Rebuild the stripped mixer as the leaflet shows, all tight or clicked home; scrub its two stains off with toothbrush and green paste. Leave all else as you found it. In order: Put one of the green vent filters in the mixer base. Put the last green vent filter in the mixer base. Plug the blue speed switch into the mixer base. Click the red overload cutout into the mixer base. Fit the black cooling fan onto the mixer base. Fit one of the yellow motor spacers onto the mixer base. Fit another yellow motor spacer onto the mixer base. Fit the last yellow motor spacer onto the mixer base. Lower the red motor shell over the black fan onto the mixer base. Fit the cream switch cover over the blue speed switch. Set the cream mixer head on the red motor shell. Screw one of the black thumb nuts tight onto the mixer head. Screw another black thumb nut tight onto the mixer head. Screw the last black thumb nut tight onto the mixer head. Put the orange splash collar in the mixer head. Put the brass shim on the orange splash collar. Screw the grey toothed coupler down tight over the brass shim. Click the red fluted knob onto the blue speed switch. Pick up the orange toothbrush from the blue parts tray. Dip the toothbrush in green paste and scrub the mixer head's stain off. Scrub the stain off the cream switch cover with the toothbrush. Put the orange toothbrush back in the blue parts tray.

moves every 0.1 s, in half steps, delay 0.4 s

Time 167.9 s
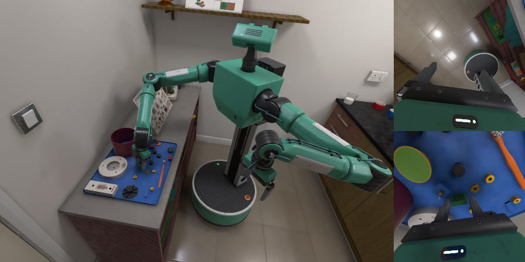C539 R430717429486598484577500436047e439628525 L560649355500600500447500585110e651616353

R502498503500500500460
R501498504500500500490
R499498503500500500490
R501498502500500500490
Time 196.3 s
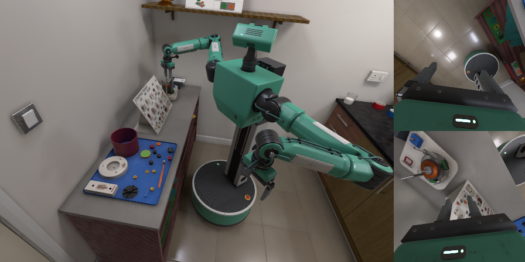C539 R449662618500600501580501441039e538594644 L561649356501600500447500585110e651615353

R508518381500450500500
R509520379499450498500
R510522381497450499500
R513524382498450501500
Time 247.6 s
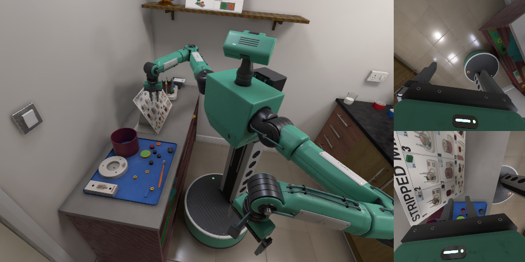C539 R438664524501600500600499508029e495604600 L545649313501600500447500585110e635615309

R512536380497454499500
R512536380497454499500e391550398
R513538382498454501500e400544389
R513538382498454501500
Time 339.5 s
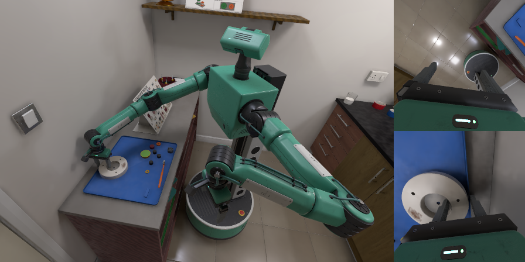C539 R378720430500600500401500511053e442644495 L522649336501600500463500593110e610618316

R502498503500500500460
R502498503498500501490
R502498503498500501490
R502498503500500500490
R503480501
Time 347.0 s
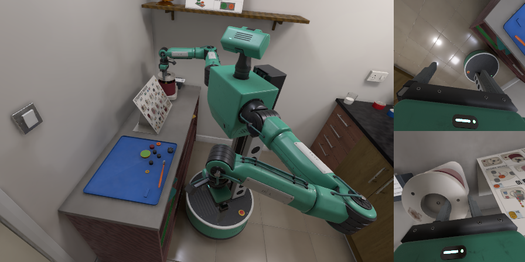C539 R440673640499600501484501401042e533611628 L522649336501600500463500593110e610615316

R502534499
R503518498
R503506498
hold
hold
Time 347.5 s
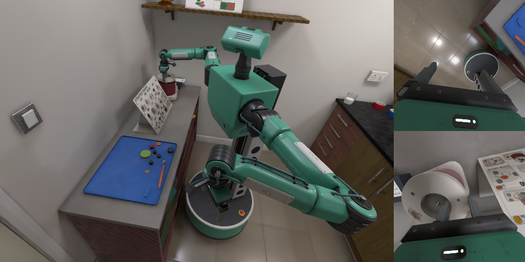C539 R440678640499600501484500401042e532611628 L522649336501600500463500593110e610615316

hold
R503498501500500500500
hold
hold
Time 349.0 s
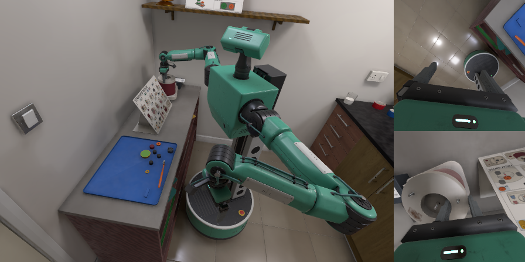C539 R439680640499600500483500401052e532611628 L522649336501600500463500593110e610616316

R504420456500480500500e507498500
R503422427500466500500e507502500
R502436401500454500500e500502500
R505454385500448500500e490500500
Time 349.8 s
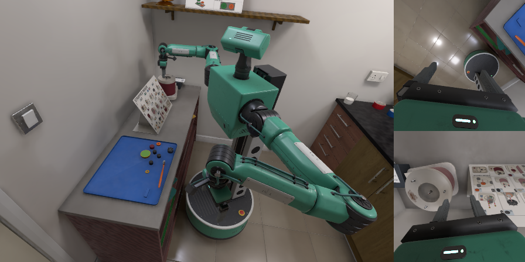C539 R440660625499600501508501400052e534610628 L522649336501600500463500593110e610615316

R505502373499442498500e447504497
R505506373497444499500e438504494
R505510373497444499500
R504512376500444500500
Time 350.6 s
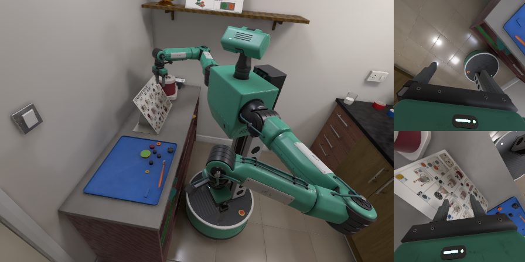C539 R441657571499600501580501440052e516611626 L522649336501600500463500593110e610616316

R504526378498444501500
R505526380497446499500e389514433
R506530382499446498500
R503532381500446500500
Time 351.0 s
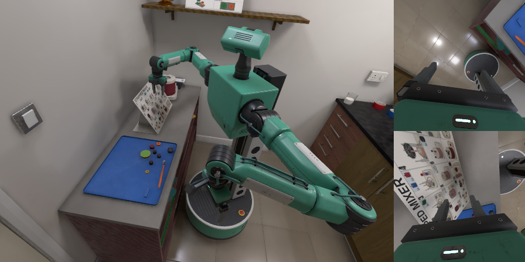C539 R442661543499600501598501479052e494613620 L522649336501600500463500593110e610616316

R505536380498446501500
R504536383498446501500
R505540385500446500500e418522391
R504544386500448500500
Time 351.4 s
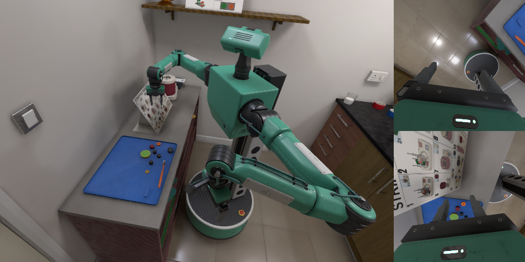C539 R442667517499600500598501521052e470616606 L522649336501600500463500593110e610616316

R504546386497448499500
R503550388497448499500
R503554391498450501500
R504562393498452501500
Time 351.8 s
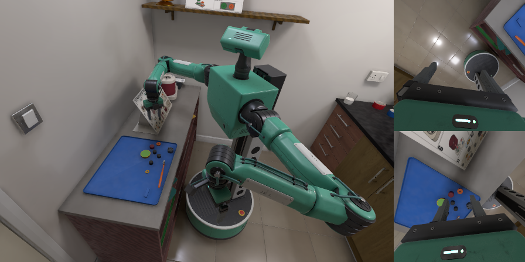C539 R443676490499600501581500559052e449622583 L522649336501600500463500593110e610616316

R503566398498454501500
R503574408500458500500
R503584420500462500500
R501580446498474501500
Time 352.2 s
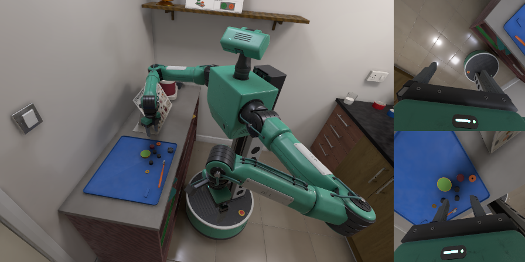C539 R444687465499600500552500585052e438629558 L522649336501600500463500593110e610616316

R500568471498486501500
R498546489497494499500
hold
R499502503498500501500
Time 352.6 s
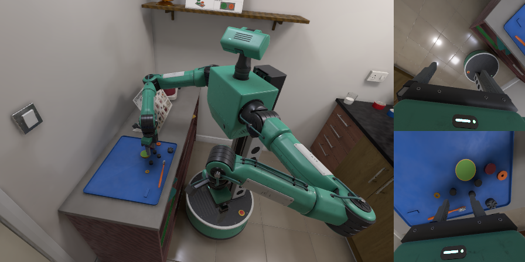C539 R444704444500600501522499598052e435638536 L522649336501600500463500593110e610616316

hold
hold
hold
R501498504
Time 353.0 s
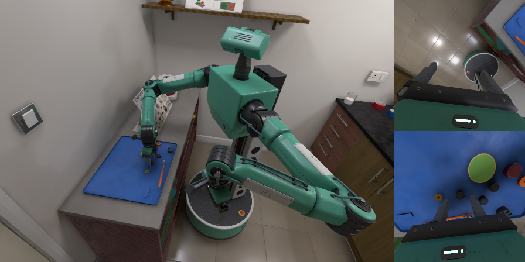C539 R444714440500600500515500599052e436643532 L522649336501600500463500593110e610616316

R500498507
hold
hold
hold
R498518504500500500484
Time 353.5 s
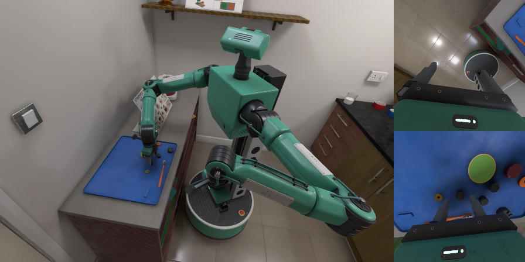C539 R444714440499600499515501599052e436643532 L522649336501600500463500593110e610616316

R495536503502500499500
R498536504
R499522503
R501510502
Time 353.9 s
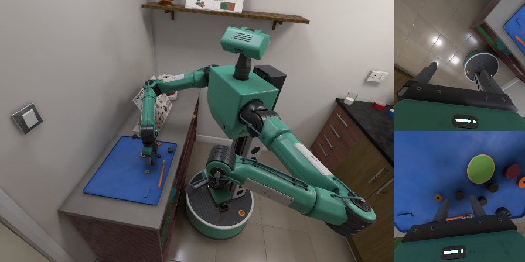C539 R444714440499600499515501599052e436643532 L522649336501600500463500593110e610616316

R501502502
hold
hold
R499498503500500500464
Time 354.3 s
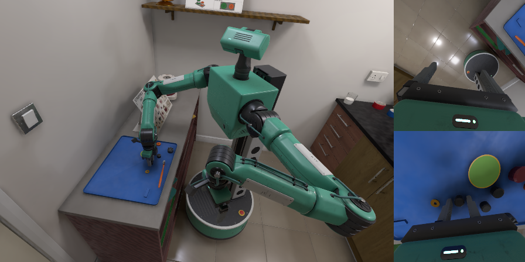C539 R443721441500600500515500599036e437646532 L522649336501600500463500593110e610616316

hold
hold
hold
hold
hold
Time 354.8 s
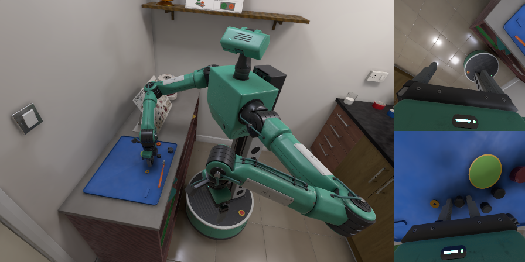C539 R443722440500600500515500599036e437646532 L522649336500600500463500593110e610616316

R502486506
R503464515
R503446539500504500500
R504440573500508500500
R505440599500512500500e504460597
R506446615499512498500e514458612
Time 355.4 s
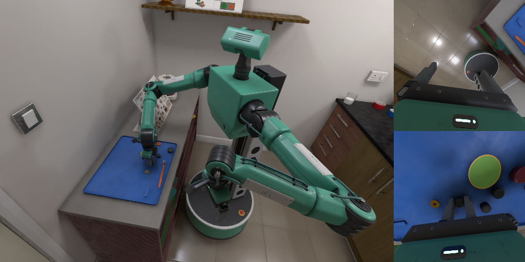C539 R443721441500600500515500599024e437646532 L522649336501600500463500593110e610616316

R508452621499514498500
R509456622502514499500
R506460622502514499500
R506462622502514499500
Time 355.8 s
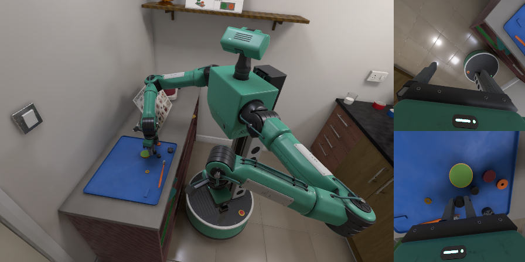C539 R444709454499600500521500598024e437639547 L522649336501600500463500593110e610616316

R507464624500514500500
R507466626500514500500
R509466625502514499500
R507468624502514499500
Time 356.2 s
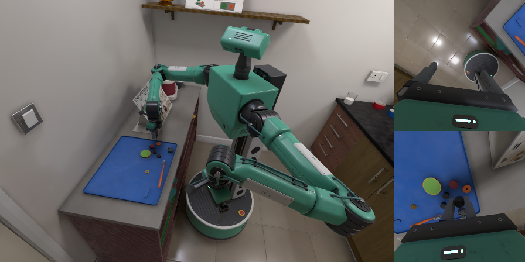C539 R445700477500600500529500596024e445631573 L522649336500600500463500593110e610617316

R507470624503514501500
R509470625503514501500
R506470625500516500500
R507472624500516500500
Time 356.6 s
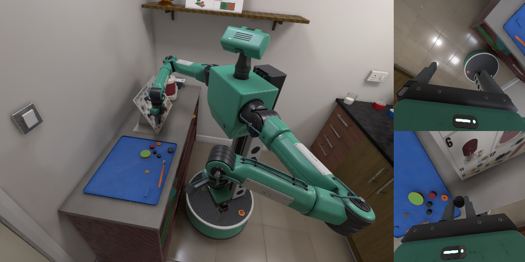C539 R446691507500600499540501591024e462623599 L522649336500600500463500593110e610617316

R507472624502514499500e622472550
R507474624502514499500e617480536
R507474624500514500500e615484525
R506474625500514500500e607484518
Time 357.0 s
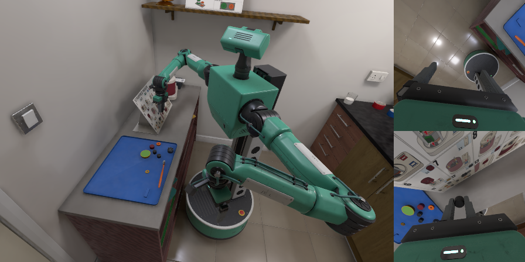C539 R448685534500600500550501586024e488615618 L522649336500600500463500593110e610616316

R507476626503514501500e597486511
R506478625503514501500e580488503
R507478624502514499500e570490500
R507476626500516500500e561490497
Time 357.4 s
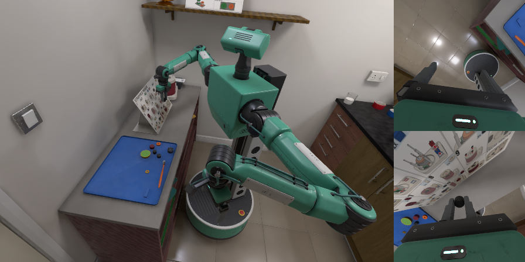C539 R449679562500600499559501580024e515610626 L522649336501600500463500593110e610616316

R507478626500516500500e554492497
R507480626501514502500e544496497
R507482624503514501500e532498497
R509484625502514499500e518496498
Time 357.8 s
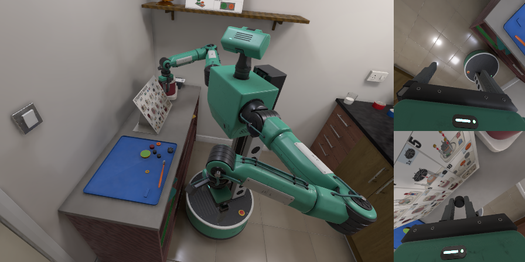C539 R450674589500600500568500574024e534607627 L522649336501600500463500593110e610616316

R507484626502514499500e509498499
R507486626501516502500e500500500
R506490622501514502500e491500501
R507496619502514499500e478504503
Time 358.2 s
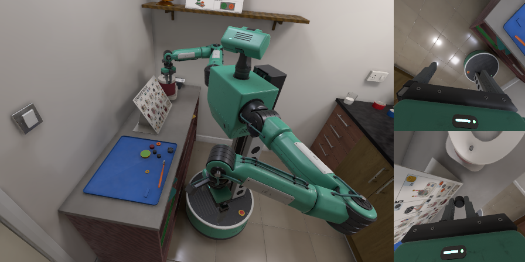C539 R452670617500600499576501566024e544606627 L522649336500600500463500593110e610616316

R504504601502512499500e473506504
R502514574503508501500e478506503
R502516542503504501500
R501508516
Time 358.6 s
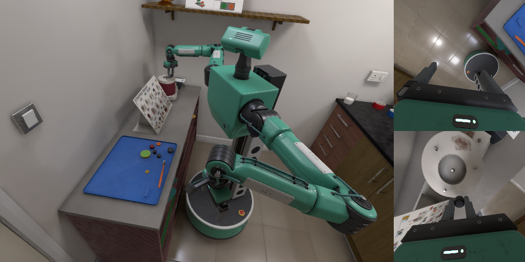C539 R453668644500600499582501557024e545606627 L522649336501600500463500593110e610615316

hold
hold
hold
hold
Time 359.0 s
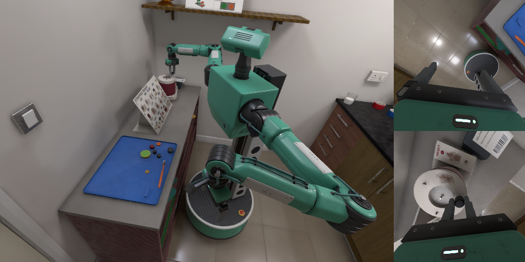C539 R454670661500600500586500551024e540607627 L522649336501600500463500593110e610616316

R503498498
R502498496
hold
hold
hold
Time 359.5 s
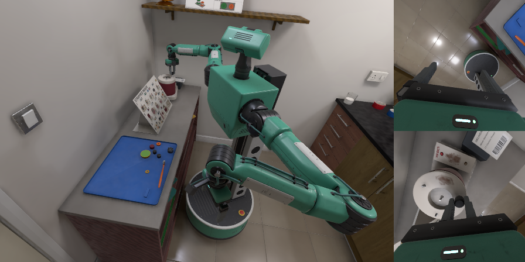C539 R454670662500600500586500551024e540607627 L522649336501600500463500593110e610615316

R503500501
R504504502499502503500
R504508502
R504508499
R503508501
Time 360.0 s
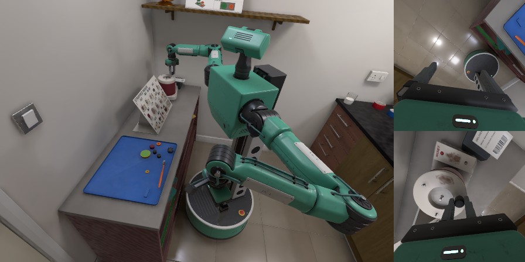C539 R454670661500600500586500551024e540607627 L522649336501600500463500593110e610615316

R503508501
R502508499
R502508499
R502506499
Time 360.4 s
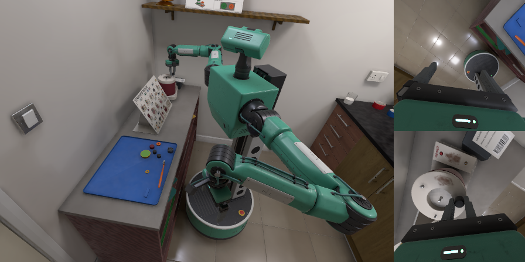C539 R454672661499600500586501551024e541608627 L522649336501600500463500593110e610615316

hold
hold
hold
R503502498500546500500e498504501
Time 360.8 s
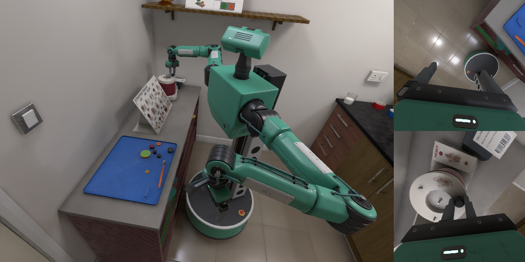C539 R454675662499600500586501551024e540608627 L522649336501600500463500593110e610615316

R503502498498592501500
R503502498498608501500
R503502498498608501500e500496500
R503502498498610501500
R503502498498612501500e500496500
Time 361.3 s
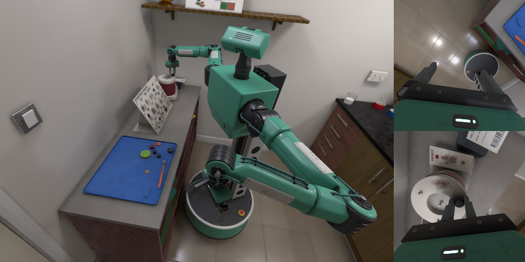C539 R454675662499600500596501529024e540608627 L522649336501600500463500593110e610615316

R503502498498610501500e504500499
R502502499498610501500
R502502499501610502500e500498500
R502502499501610502500
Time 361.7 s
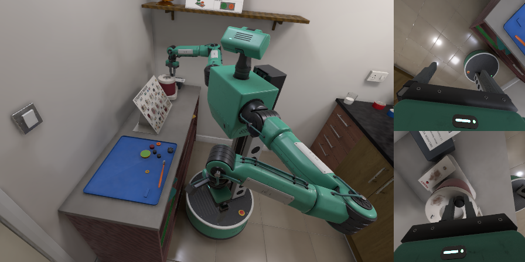C539 R454675662499600500587501450024e540606627 L522649336501600500463500593110e610615316

R502502499500610500500
R502502499500612500500e497492499
R502502499501612502500
R502502499500610500500e502496499
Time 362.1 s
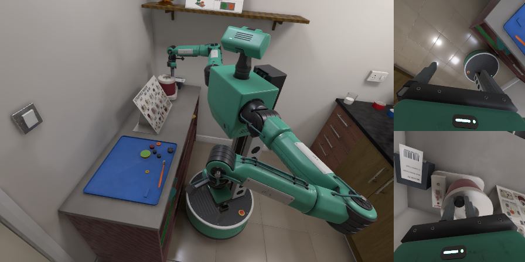C539 R454675662499600500523500403024e540606627 L522649336501600500463500593110e610616316

R502502499500610500500
R502502499500610500500
R502502499500610500500e497494499
R502502499500610500500
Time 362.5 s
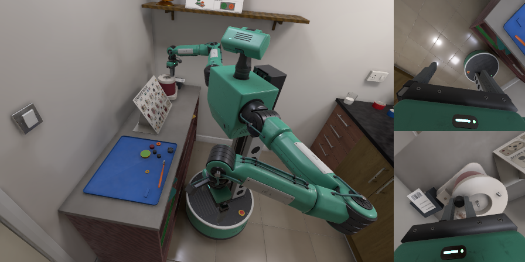C539 R454675661499600500444500417024e540604627 L522649336501600500463500593110e610615316

R502502499500610500500e497496499
R502502499500610500500
R502502499500610500500
R502502499501610502500e497492499
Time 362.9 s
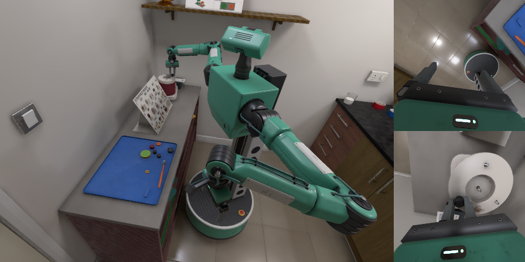C539 R454675661500600500401500484024e539602627 L522649336501600500463500593110e610616316

R502502499501610502500
R503502501500610500500e499492498
R503502501500612500500
R503502501500604500500e499492498
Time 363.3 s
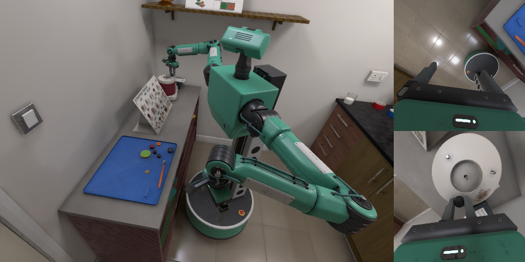C539 R454675661500600500421500562024e538600627 L522649336501600500463500593110e610615316

R502502499500566500500
hold
hold
hold
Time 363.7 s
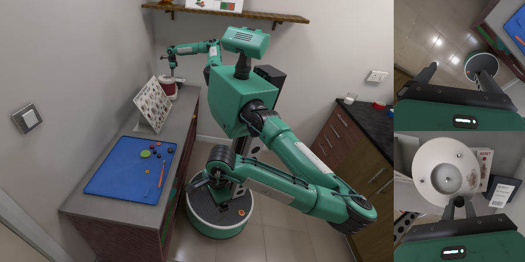C539 R454675662500600500491500600024e537598626 L522649336501600500463500593110e610615316

R503498501
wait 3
R502500499501454502510
R502502499501408502500e506510501
R504502499500392500500
R503498501500390500500e504514502
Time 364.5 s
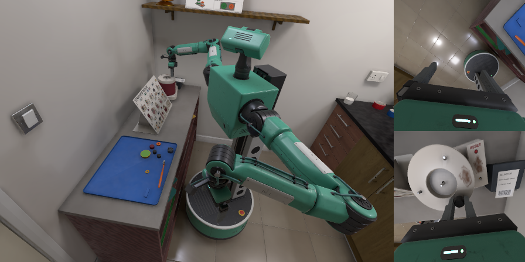C539 R454675662500600500510500599024e537598626 L522649336501600500463500593110e610615316

R503496501500390500500
R502498499500390500500
R502498499500390500500e503510501
R502498499500390500500
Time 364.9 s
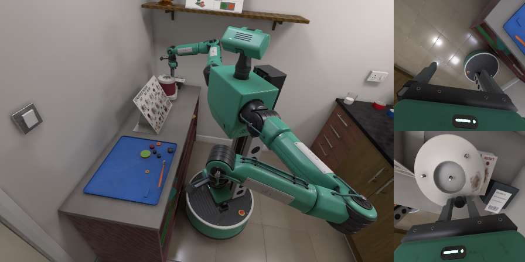C539 R454675661500600500458500591034e538599626 L522649336501600500463500593110e610615316

R502498499501390502500e506510501
R503496501501390502500
R503496501500390500500e503508501
R503498501502390499500
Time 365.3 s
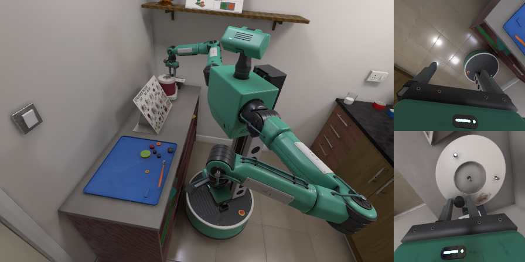C539 R454675661500600500404500530034e539601627 L522649336501600500463500593110e610615316

R502498499500390500500e501514502
R503498498500390500500
R503498501500392500500
R503498501500390500500e504506499
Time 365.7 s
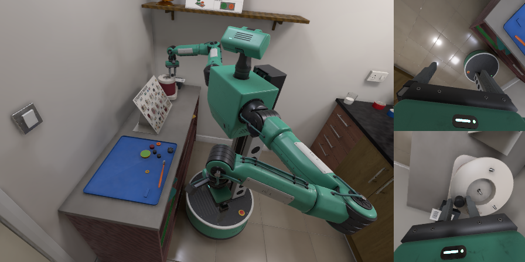C539 R454675662499600500414499449034e539603627 L522649336501600500463500593110e610615316

R502498499500388500500
R502498499500390500500e503510501
R503496501500392500500
R503496501500390500500e504506499
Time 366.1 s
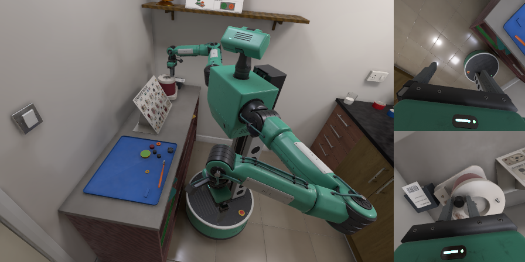C539 R454675661500600500478500402034e540604627 L522649336501600500463500593110e610615316

R503498501500390500500
R502498499500390500500e504510499
R502496499500390500500
R502498499500390500500
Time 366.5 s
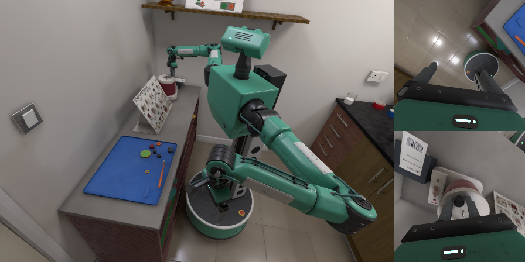C539 R454675661499600500549500413034e540606627 L522649336501600500463500593110e610616316

R503498501500390500500e498506501
R503498501500388500500
R502498499500390500500e504510499
R502498499500398500500
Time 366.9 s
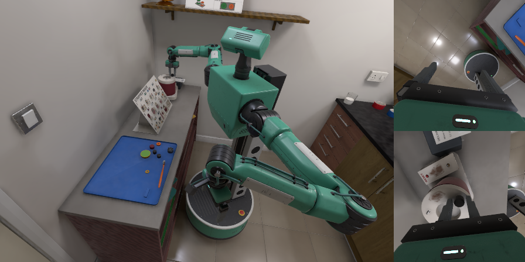C539 R454675661499600500597501477034e540607627 L522649336501600500463500593110e610615316

R503498501500436500500
hold
R503498501500496500500
hold
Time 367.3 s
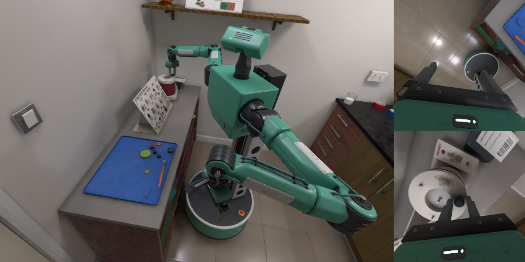C539 R454675661499600500576501565034e540609627 L522649336501600500463500593110e610615316

hold
R502498499500548500466
R502498499500594500500e500500500
R503498498500610500500
